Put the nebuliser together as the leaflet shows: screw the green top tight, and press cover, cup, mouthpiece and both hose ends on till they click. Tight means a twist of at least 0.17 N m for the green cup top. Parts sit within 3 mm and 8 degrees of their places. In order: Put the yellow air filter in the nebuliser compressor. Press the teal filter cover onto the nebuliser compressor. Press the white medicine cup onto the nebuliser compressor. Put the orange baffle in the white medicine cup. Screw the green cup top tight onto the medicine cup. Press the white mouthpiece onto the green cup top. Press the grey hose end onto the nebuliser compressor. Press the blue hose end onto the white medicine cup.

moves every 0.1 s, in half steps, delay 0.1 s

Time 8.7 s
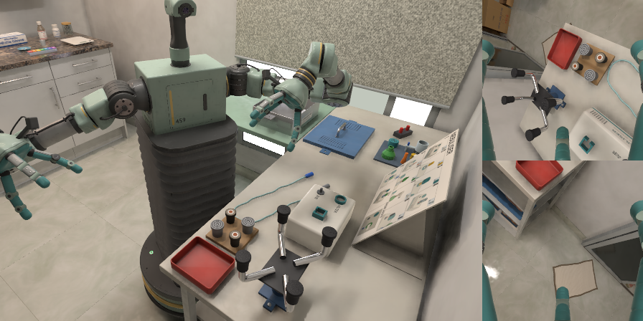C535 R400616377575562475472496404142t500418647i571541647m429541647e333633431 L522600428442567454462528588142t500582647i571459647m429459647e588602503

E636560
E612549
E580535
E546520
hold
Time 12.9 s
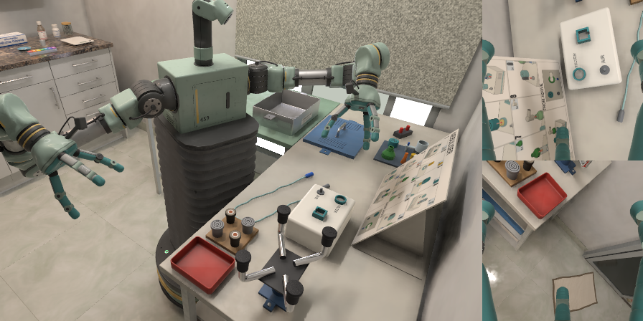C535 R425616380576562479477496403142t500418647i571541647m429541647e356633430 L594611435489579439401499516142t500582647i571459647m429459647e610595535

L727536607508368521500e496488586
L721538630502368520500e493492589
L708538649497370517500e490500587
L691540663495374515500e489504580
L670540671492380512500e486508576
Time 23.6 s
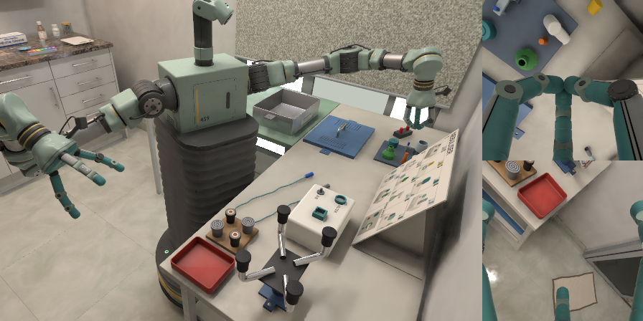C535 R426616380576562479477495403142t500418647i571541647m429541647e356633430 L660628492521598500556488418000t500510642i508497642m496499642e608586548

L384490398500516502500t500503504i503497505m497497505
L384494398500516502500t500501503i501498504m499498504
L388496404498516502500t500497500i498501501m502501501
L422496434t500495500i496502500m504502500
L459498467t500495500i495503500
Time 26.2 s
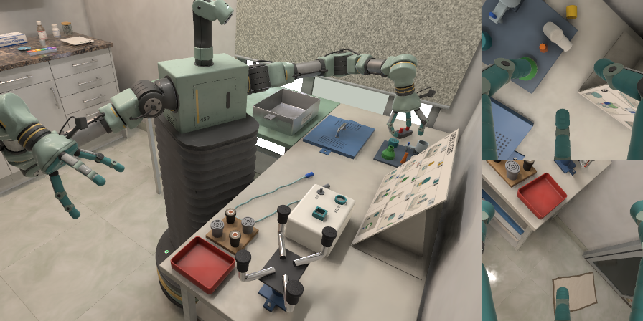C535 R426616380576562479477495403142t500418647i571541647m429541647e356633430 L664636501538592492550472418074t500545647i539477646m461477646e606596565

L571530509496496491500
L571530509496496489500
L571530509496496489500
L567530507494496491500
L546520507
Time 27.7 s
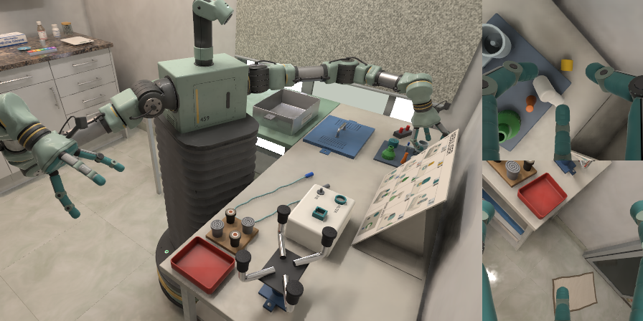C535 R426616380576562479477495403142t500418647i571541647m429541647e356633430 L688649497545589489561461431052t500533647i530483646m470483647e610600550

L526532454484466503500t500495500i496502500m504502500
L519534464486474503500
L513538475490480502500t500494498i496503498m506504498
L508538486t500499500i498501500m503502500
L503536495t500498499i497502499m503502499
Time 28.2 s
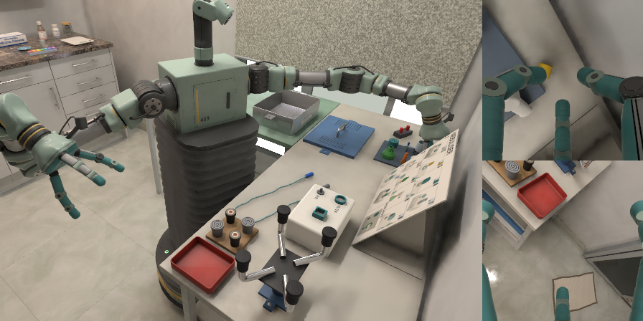C535 R426616380576562479477495403142t500418647i571541647m429541647e356633430 L692657489544589490574457449035t500524646i523487646m477487646e610604538

L500524500t500502501i500500501m500500501
hold
hold
hold
hold
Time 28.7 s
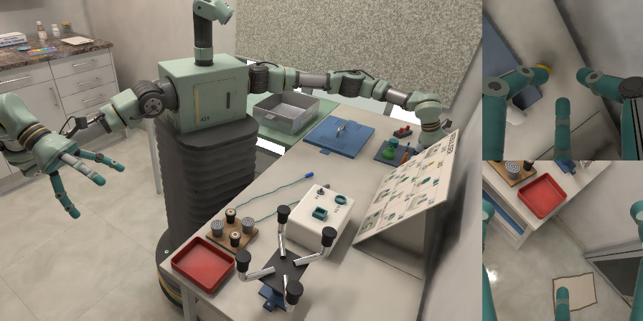C535 R426616380576562479477495403142t500418647i571541647m429541647e356633430 L693661488545589490575457450035t500526647i522487647m478487647e610606537

Lt500497501i503498500m503501501
hold
Lt500497501i503498500
Lt500497501i504498500m502502501
Lt500496501i504498500m502502501
Lt500495500i504498500m502502500
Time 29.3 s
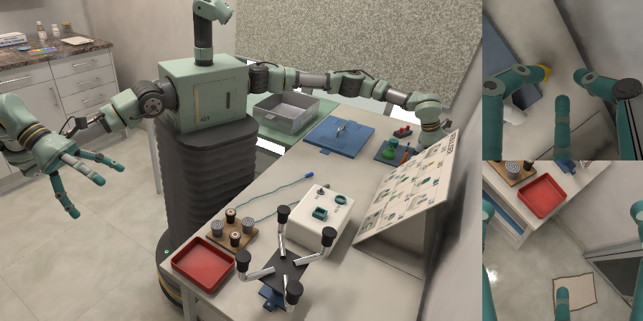C535 R426616380576562479477495403142t500418647i571541647m429541647e356633430 L693661488545589490575457450033t500520649i528484647m481489648e610606537

Lt500494499i504498500m503502500
Lt500493498i504498500m504502499
Li504498500
Li504497500m504502499
Li504497500m504502499
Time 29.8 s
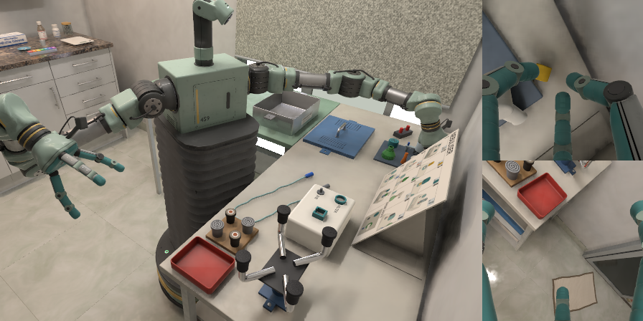C535 R426616380576562479477495403142t500418647i571541647m429541647e356633430 L693661488545589490575457450029t500513647i533481647m485492648e610606537

Lt500499500i503498500m504502499
hold
Lm502501500
L496508501
L496524501
L496538501
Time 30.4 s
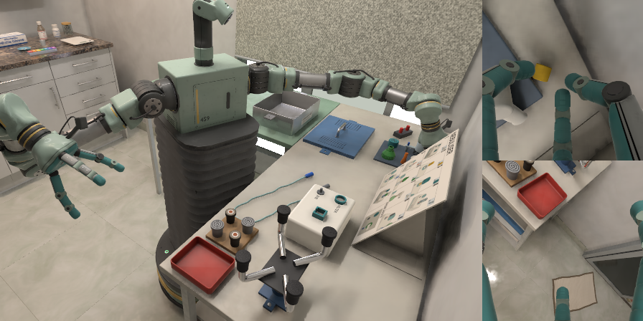C535 R426616380576562479477495403142t500418647i571541647m429541647e356633430 L693662488545589490575457449027t500512647i536479647m490494647e610607537

L496544503500502500500
L498544502
L498538502
L498530502
L496524503500500498500
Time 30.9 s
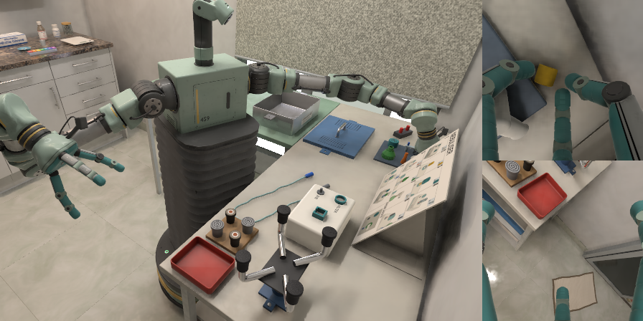C535 R426616380576562479477495403142t500418647i571541647m429541647e356633430 L693671488544589490574457449027t500512647i536479647m490494647e610611537

L496516501
hold
hold
Li500497500
Li500496500
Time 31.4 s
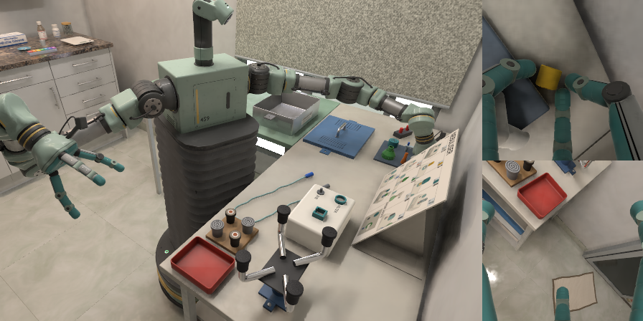C535 R426616380576562479477495403142t500418647i571541647m429541647e356633430 L693674488545589490574456449027t500511647i536481647m490494647e610612537

Li499495501
Lt500496500i495499501m503502500
Li494499502
Li494499501
hold
Li497498501
Li497498501
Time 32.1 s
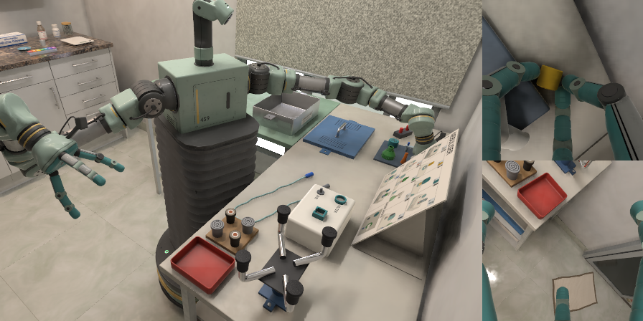C535 R426616380576562479477495403142t500418647i571541647m429541647e356633430 L693674488545589490574456449019t500508647i531482648m492496647e610612537

Li496499501
Li496499500
Li496499500
Li496499501m502501499
Li495499500m503501498
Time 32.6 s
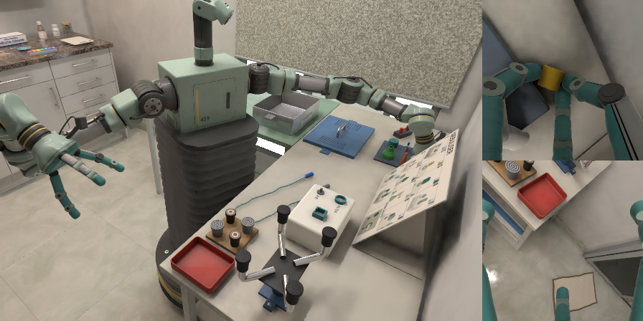C535 R426616380576562479477495403142t500418647i571541647m429541647e356633430 L692674488545589490574456449018t500508647i529483650m492496647e610612537

Li495499500m504501497
Lm505501498
Lm506501498
Lm506500498
L498496502m506500498
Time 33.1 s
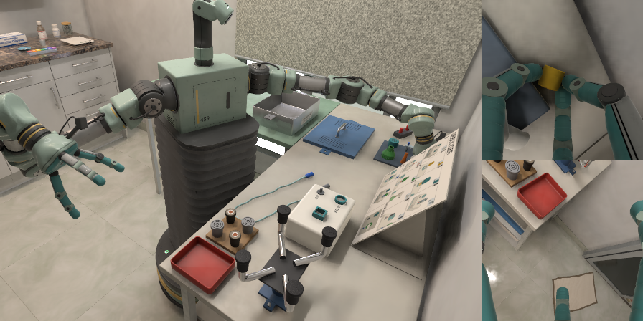C535 R426616380576562479477495403142t500418647i571541647m429541647e356633430 L692674488545589490574456449017t500508647i528483650m493496647e610612537

L498488502m506500498
L498474502
L498452502
L498434502
L498422502i495500500
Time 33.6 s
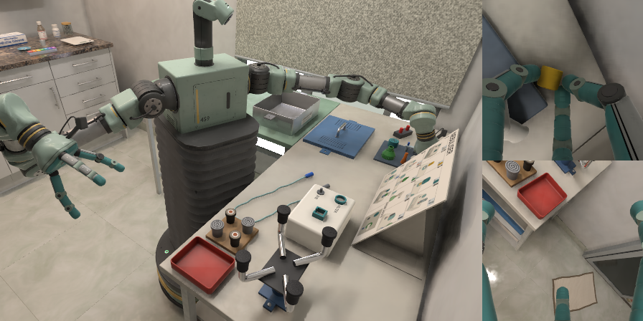C535 R426616380576562479477495403142t500418647i571541647m429541647e356633430 L693668488545589490574456449017t500508647i528481650m493496647e610609538

L493418503498500502500
L479422508497498507500
L458432516495494515500
L420456530489490529500
L388478544483486540500e491478589
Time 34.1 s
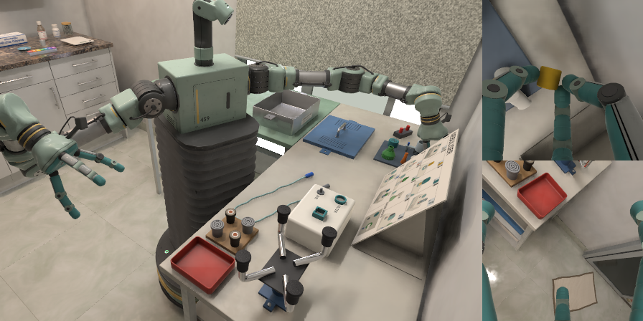C535 R426616380576562479477496403142t500418647i571541647m429541647e356633430 L687654490539591488578460452017t500508647i527479651m494496647e610602544

L368494552479482549500
L358500554478482553500
L355502549478480555500
L354502534478480555500
L357504507479480559500
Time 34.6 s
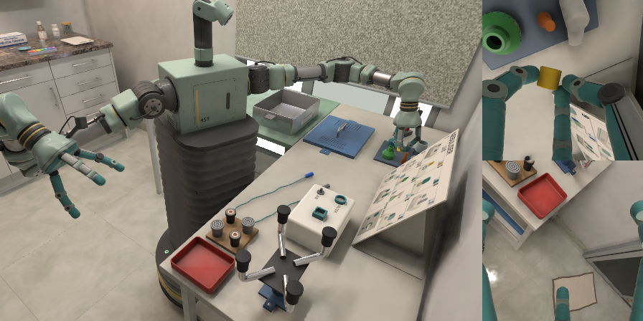C535 R426616380576562479477495403142t500418647i571541647m429541647e356633430 L658654500508597477594485468017t500508647i527479651m494496647e606602566

L361508474481480561500
L374512439484480562500
L385514412485482560500
L394516396487482560500
L397520392489484557500
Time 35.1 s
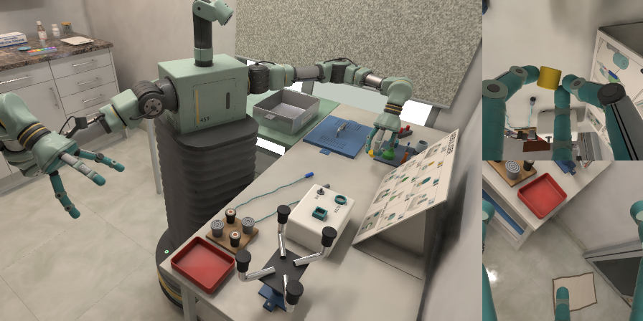C535 R426616380576562479477495403142t500418647i571541647m429541647e356633430 L631656488472589464596523481017t500508647i527479651m494496647e606605566

L397532398491484557500
L401544409491486551500
L417552431494488542500
L442554452496492529500e504526469
L466548474
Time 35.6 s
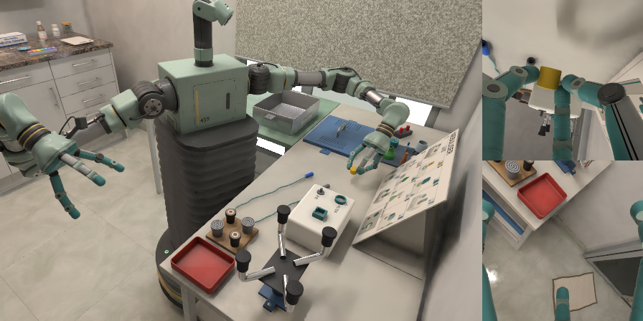C535 R426616380576562479477496403142t500418647i571541647m429541647e356633430 L611665470448573457584553488017t500508647i527479651m494496647e609611556

L486536491
L494522499
hold
hold
hold
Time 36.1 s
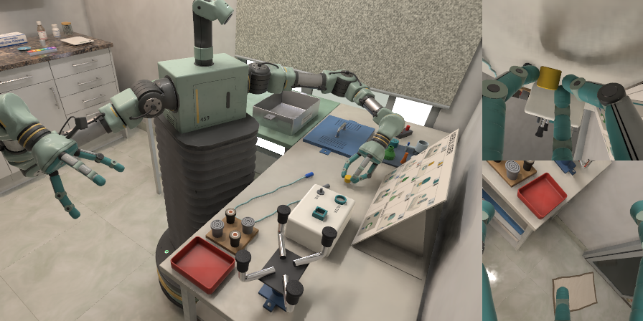C535 R426616380576562479477495403142t500418647i571541647m429541647e356633430 L610670468446572456583555488017t500508647i527479651m494496647e609612555

hold
hold
L500498502
hold
hold
L500498502
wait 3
L498502500
L498508500
L498512502
L500514502
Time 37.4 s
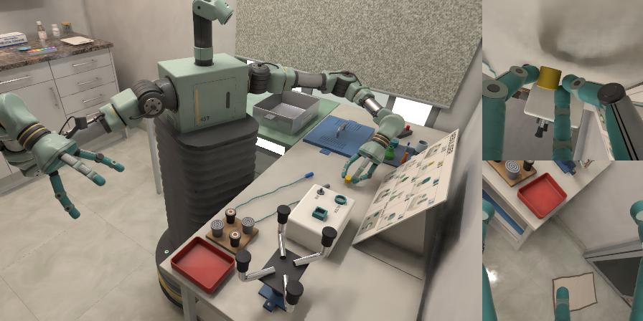C535 R426616380576562479477495403142t500418647i571541647m429541647e356633430 L610671468446572456583555488017t500508647i527479651m494496647e609613555

L498512502
L498510502
L498508502
L498506502
L500504500
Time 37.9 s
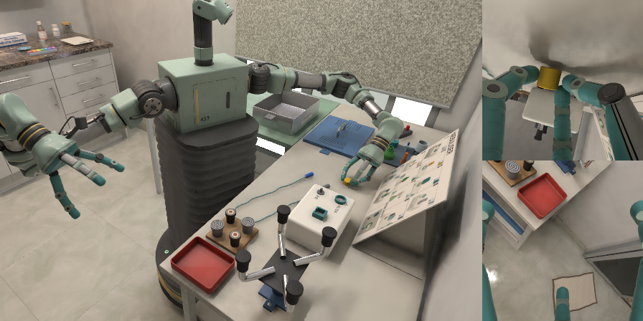C535 R426616380576562479477495403142t500418647i571541647m429541647e356633430 L610674468446572456583555488017t500508647i527479651m494496647e609614554

hold
hold
hold
L498498502i507495500m496498500
hold
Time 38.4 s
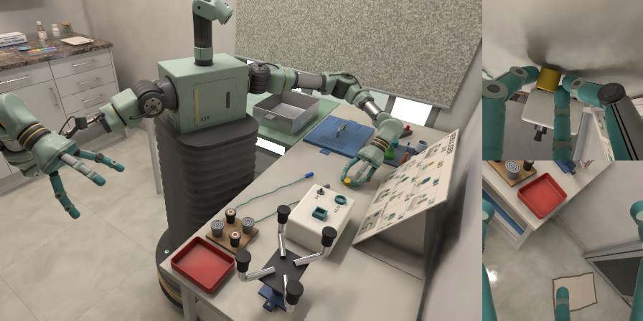C535 R426616380576562479477496403142t500418647i571541647m429541647e356633430 L610675468446572456583555488019t500508647i528477651m493495647e609614554

Li508495500m496498500
Li505500499m496498500
Li506501498m496498500
Li506502498
Li504502498
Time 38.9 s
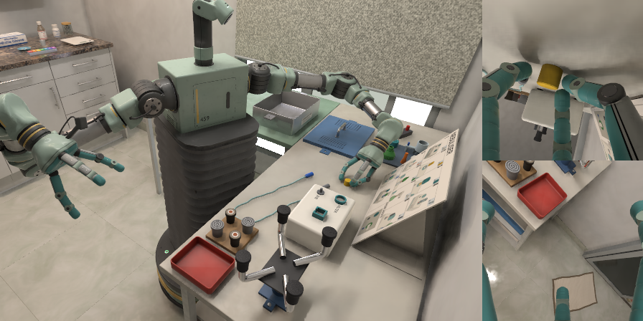C535 R426616380576562479477495403142t500418647i571541647m429541647e356633430 L610675468446572456583555488028t500508647i537475650m488493646e609614554

Li501502498
Li499502499
Li498502499
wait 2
L498474500t500519500i485508499m490495500
L498452500500502498500t500520500i487507500m489494500
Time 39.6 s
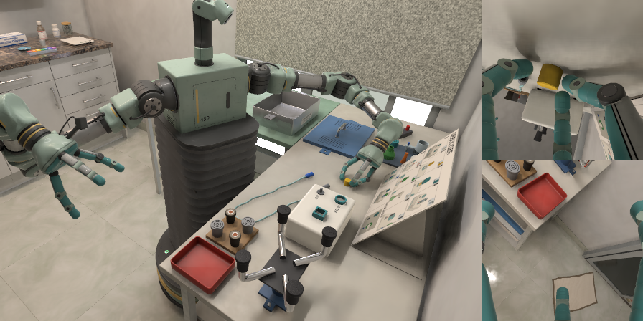C535 R426616380576562479477495403142t500418647i571541647m429541647e356633430 L610673468446572456583555488033t500518647i531482647m483490646e609614554

L494444501503512485500
L491450504506522468500
L487462505510532455500
L486472503512538447500
L486476503514542446500
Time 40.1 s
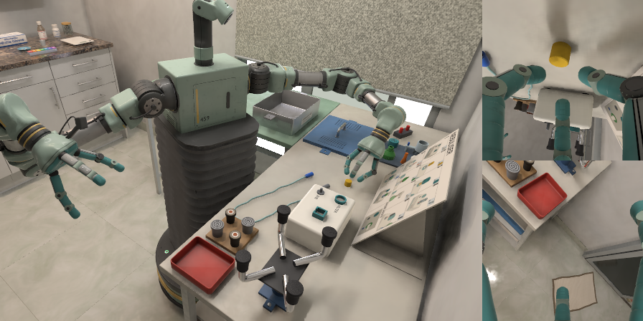C535 R426616380576562479477495403142t500418647i571541647m429541647e356633430 L608665469460586469591533474040t500528647i525485647m476486647e609608554

L486478503516542446500
L486478503519544450500
L484480503521546451500
L484480503523546453500
L484482503524546455500
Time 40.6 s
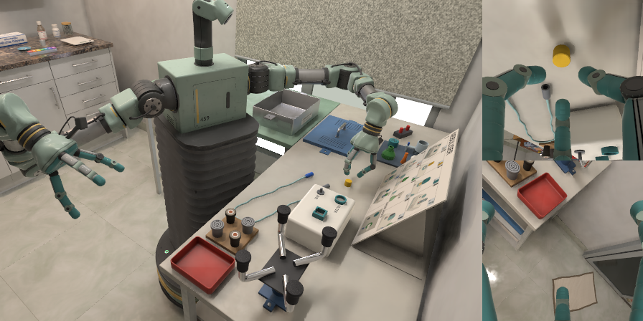C535 R426616380576562479477495403142t500418647i571541647m429541647e356633430 L606662470484598489586508450040t500528647i525485647m476486647e610601547

L488496502520536466500
L492510502514524477500e500478467
L496514503e500492480
L498508502
hold
